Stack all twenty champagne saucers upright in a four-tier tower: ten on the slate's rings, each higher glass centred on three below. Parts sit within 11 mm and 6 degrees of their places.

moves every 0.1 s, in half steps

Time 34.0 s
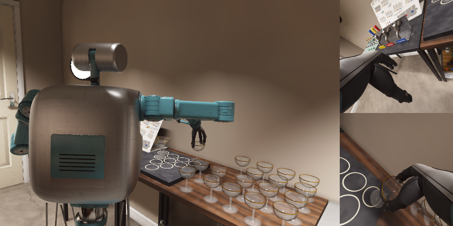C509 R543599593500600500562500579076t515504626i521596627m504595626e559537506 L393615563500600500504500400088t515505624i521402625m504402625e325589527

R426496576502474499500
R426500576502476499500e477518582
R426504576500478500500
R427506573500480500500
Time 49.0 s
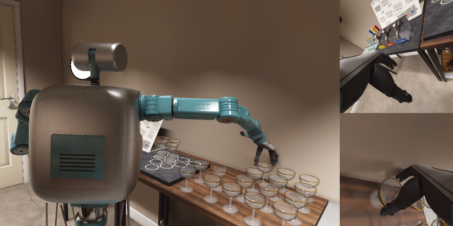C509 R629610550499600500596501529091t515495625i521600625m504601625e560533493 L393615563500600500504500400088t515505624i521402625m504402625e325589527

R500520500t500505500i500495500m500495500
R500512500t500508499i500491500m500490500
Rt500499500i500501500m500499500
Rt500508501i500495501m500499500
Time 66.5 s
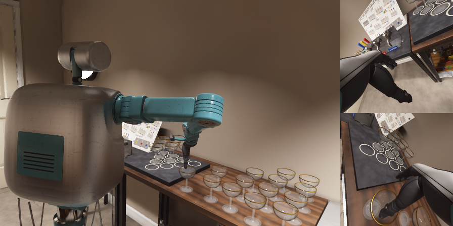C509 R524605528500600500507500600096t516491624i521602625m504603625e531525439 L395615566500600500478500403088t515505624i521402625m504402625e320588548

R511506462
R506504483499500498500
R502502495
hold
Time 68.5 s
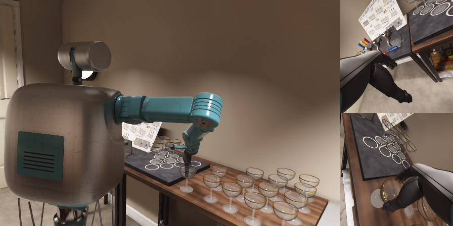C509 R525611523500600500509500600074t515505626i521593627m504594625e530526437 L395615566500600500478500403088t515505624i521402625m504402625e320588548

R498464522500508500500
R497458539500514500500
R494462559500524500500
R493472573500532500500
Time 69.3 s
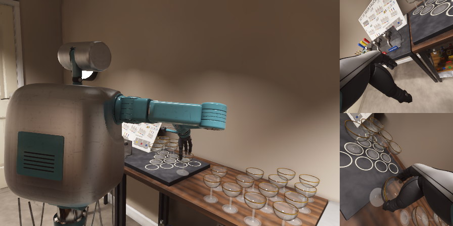C509 R522600544500600500542500591073t515506626i521593627m504594625e539534458 L395615566500600500478500403088t515505624i521402625m504402625e320589548

R474492560500538500500t501522498i499487500m501489499
R468494557500538500500
R462496556502538499500
R458498556501538497500e491514620
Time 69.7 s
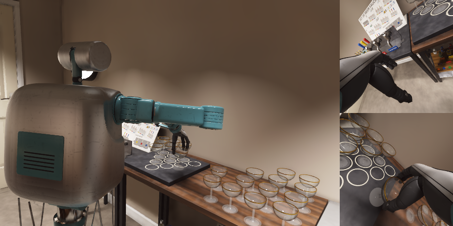C509 R515599558499600500569500573073t516505625i521592626m504594625e541539481 L395615566500600500478500403088t515505624i521402625m504402625e320588548

R453502559499538498500
R450504562500536500500
R451510560500532500500
R458514556500526500500
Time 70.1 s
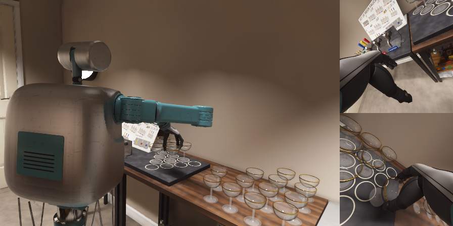C509 R505600571500600500585500552073t516505625i521592626m504594625e535543506 L395615566500600500478500403088t515505624i521402625m504402625e320588548

R470514544500514500500
R483512530500506500500
R493506513
R497502504
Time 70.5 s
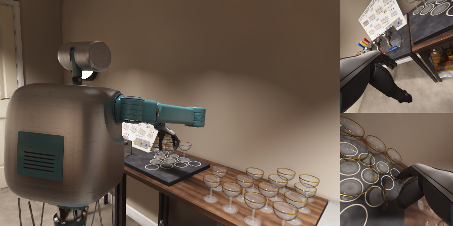C509 R500602578500600500589500546073t516505625i521592626m504594625e530546516 L395615566500600500478500403088t515505624i521402625m504402625e320588548

hold
hold
R497504506496502497500
R494508515490504494500t499522499
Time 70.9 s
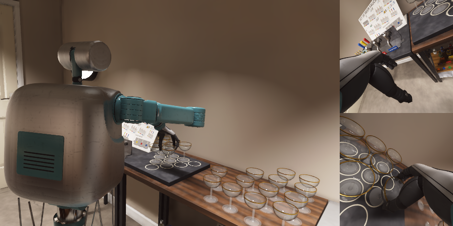C509 R500603578500600499589500545073t516505625i521592626m504594625e529546517 L395615566500600500478500403088t515505624i521402625m504402625e320588548

R492512518487506493500
R493512516487506493500
R494512510491504496500
R496510505t500517500i499492501m501492500e491498512
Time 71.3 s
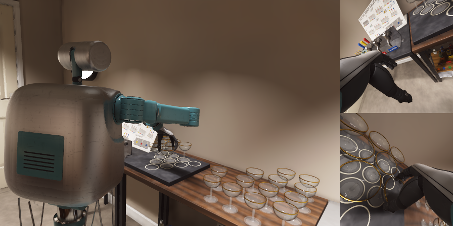C509 R499606581504599490591500542073t515505625i521592626m504594625e524547524 L395615566500600500478500403088t515505624i521402625m504402625e320588548

R498506501t500506500i500497500m500497500
R500502500t500499500i500501500m500501500
Rt500499500i500501500m500501500
Rt500499500i500502500m500502500
Rt500498500i500502500m500502500
Rt500493500i500506500m500506500
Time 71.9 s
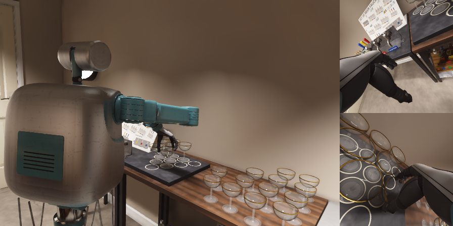C509 R499606582504599490591500542078t515503625i522594626m504596625e524547524 L395615566500600500478500403088t515505624i521402625m504402625e320588548

Rt500489499i500507499m500507500
Ri500505499
hold
Rt500498500i499503499
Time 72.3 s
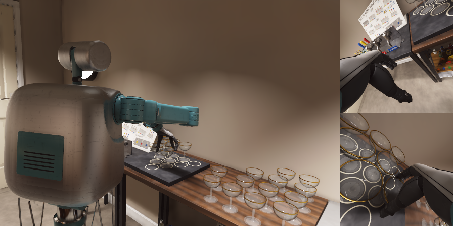C509 R499607581504599490591500542095t515492624i522600626m504603625e524547524 L395615566500600500478500403088t515505624i521402625m504402625e320588548

R503492494
R512484484
R524482466i500502499
R537484447503500501500
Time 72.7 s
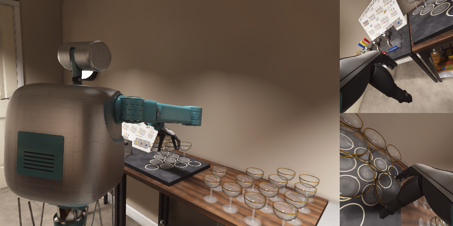C509 R502604576505599490591500542096t515491624i521600626m504603625e527545520 L395615566500600500478500403088t515505624i521402625m504402625e320588548

R549490429504500503500
R557494418505500504500
R559496414506500503500
R562498415505500502500
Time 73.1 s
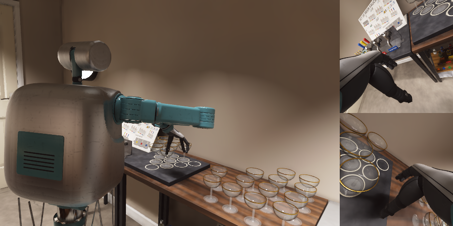C509 R514602559502600495591500542095t515491624i521599626m504603625e537543500 L395615566500600500478500403088t515505624i521402625m504402625e320588548

R568498421505500502500
R575498426504500503500
R582500433505500504500
R587498442506500503500
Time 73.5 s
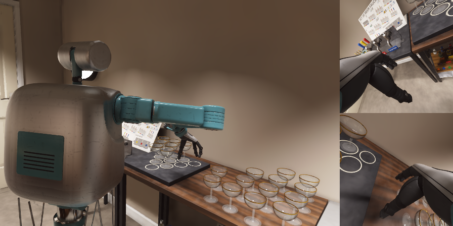C509 R531602544500600499591500542095t515491624i521599626m504603625e541538474 L395615566500600500478500403088t515505624i521402625m504402625e320588548

R591498449
R594500454e484480419
R596502458e484486431
R595502460e484492443
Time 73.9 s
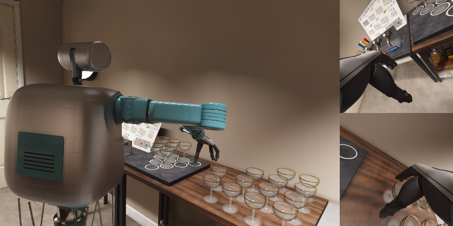C509 R551602535500600500591500542095t515491624i521599626m504603625e538534455 L395615566500600500478500403088t515505624i521402625m504402625e320589548

R586504465
R571510471
R548516480
R528516489
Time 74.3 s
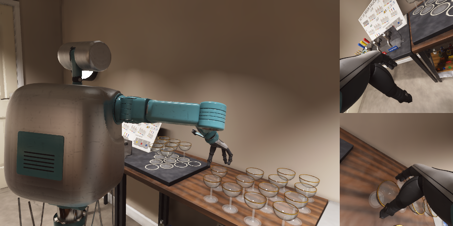C509 R564604530500600500591501542095t515491624i521599626m504603625e536533449 L395615566500600500478500403088t515505624i521402625m504402625e320588548

R513510495
hold
hold
hold
R496510497t500501500i501503499m501499500
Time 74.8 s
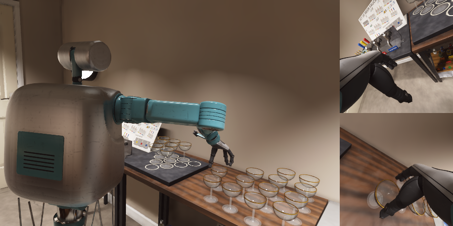C509 R565605529500600500591500542095t515491624i521599626m504603625e536533449 L395615566500600500478500403088t515505624i521402625m504402625e320588548

R495522496t500504500m501497500
R498528497i500501499m500496500
R500528500t500505500i500498499m500494500
R500518500t500506500i500496499m500490500
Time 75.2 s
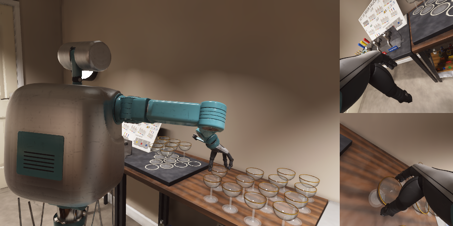C509 R565610529500600500591500542087t515495624i521596627m504599625e537533451 L395615566500600500478500403088t515505624i521402625m504402625e320588548

R500512500t500506500i500508498m500490500
R500504500t500506500m500495500
Rt500506501i500502500m500499500
R500500500t500516501i500489502m500496500
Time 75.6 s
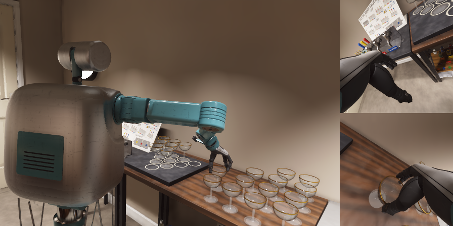C509 R565612529500600500591500542083t515500624i521603625m504592625e537533451 L395615566500600500478500403088t515505624i521402625m504402625e320588548

Rt501525500i500482503m500492500
Rt501527498i500484501m500489499
Rm500487499
Rt501526498i499487501
R499492503
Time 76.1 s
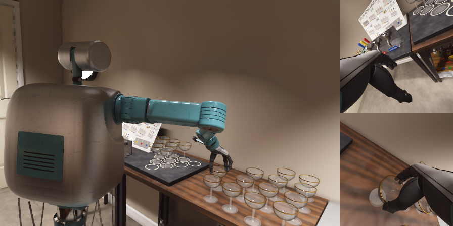C509 R565612529500600500591500542074t515504625i521594627m504592625e537533451 L395615566500600500478500403088t515505624i521402625m504402625e320588548

R496482509
R485472522500498500500
R473468538500496500500
R461466557500492500500
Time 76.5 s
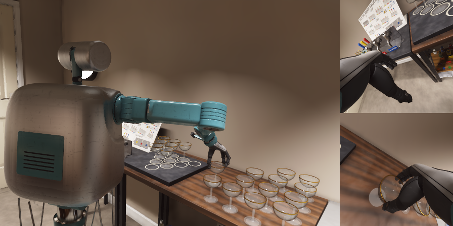C509 R562607533500600500590500543074t516504625i521594627m503592625e538533453 L395615566500600500478500403088t515505624i521402625m504402625e320588548

R452468570500488500500
R446472579500486500500
R443476582500484500500
R441480583500482500500
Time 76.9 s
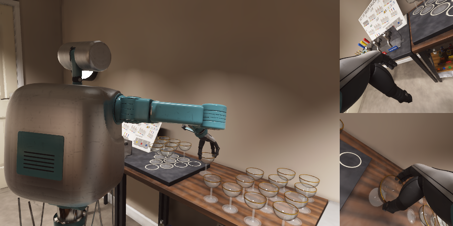C509 R551601549500600500585500552074t516504625i521594627m503592625e541536465 L395615566500600500478500403088t515505624i521402625m504402625e320588548

R441486583500482500500
R442490585500484500500
R441494586500484500500
R440500582502484499500e492510585
